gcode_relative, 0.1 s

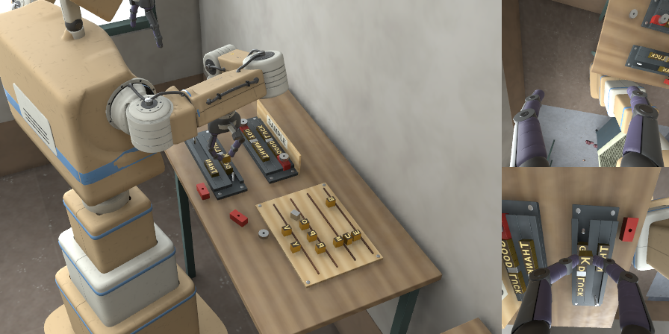R 335 -99 73, 0 0 -100, -97 24 0, 17, tips 0 -17 146, 0 17 146. L 347 300 275, 0 0 -100, 0 -100 0, 126, tips 0 75 146, 0 -74 147. Base. Camera -433 -1168 1239, 46 57 -68, 78 -63 0

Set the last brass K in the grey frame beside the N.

T1 G91 G1 X-5.0 Y19.3 Z-2.1 A0.0 B-0.2 C-0.2 S1.7
